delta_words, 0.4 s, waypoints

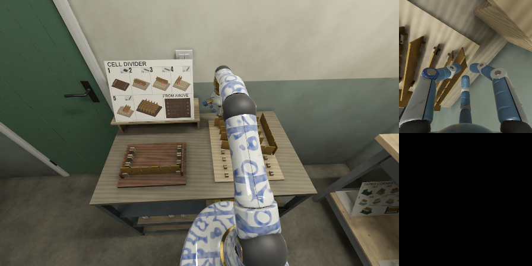R 103 608 699, 0 99 15, -5 -15 99, 20, tips 0 -18 146, 15 9 146, -15 9 146. Base. Head -3 49. Camera 741, 0 75 66, 100 0 0

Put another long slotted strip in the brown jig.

R left 1 down 53 near 1 tipaway 0 open 1t500500500i500500500m500500500 B500500500
